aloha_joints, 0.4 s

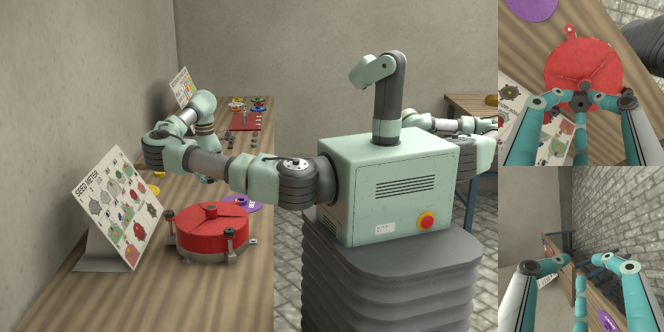R joints 80 66 -79 130 65 -100 -39, 557 -354 235, 79 -21 -58, -35 61 -71, 38, tips 0 -27 147, 23 14 146, -23 13 146. L joints 98 51 -86 92 140 -122 138, 516 314 224, -2 -4 -100, -58 -82 5, 24, tips 0 19 145, 18 -11 145, -18 -11 146. Torso joints 376. Base. Camera -939 618 844, 89 -27 -37, -30 -95 -3
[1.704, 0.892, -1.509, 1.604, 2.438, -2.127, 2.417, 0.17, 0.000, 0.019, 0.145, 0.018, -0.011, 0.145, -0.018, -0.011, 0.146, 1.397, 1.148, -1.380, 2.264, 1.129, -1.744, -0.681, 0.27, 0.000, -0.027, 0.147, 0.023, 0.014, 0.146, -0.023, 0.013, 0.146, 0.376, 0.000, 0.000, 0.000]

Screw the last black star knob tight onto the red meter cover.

[1.682, 0.619, -1.615, 1.344, 2.352, -1.922, 2.821, 0.07, 0.000, -0.009, 0.128, -0.017, 0.009, 0.118, 0.018, 0.010, 0.117, 1.397, 1.149, -1.380, 2.266, 1.129, -1.744, -0.681, 0.26, 0.000, -0.027, 0.146, 0.023, 0.014, 0.146, -0.023, 0.013, 0.146, 0.376, 0.000, 0.000, 0.000]
